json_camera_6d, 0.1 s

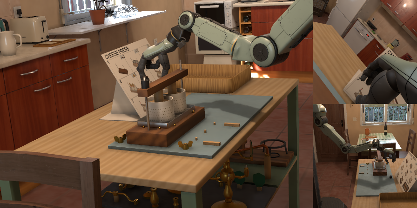R -10 -91 1957, -3 92 40, -97 -12 19, 38, tips 19 28 149, 31 85 150, 8 85 150, -13 48 79. Base. Camera 574, -8 -96 -25
{"arm": {"position": [-0.010, -0.091, 1.957], "rotation": [-0.226, 0.384, -0.895, -0.973, -0.121, 0.194], "gripper": 0.038, "thumb": [0.019, 0.028, 0.149], "index": [0.031, 0.085, 0.150], "middle": [0.008, 0.085, 0.150], "ring": [-0.013, 0.048, 0.079]}, "base": [0.000, 0.000, 0.000]}

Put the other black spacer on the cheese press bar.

{"arm": {"position": [0.008, -0.073, 2.006], "rotation": [-0.160, 0.405, -0.900, -0.985, -0.126, 0.118], "gripper": 0.039, "thumb": [0.019, 0.027, 0.149], "index": [0.031, 0.085, 0.150], "middle": [0.008, 0.085, 0.150], "ring": [-0.013, 0.048, 0.080]}, "base": [0.000, 0.000, 0.000]}
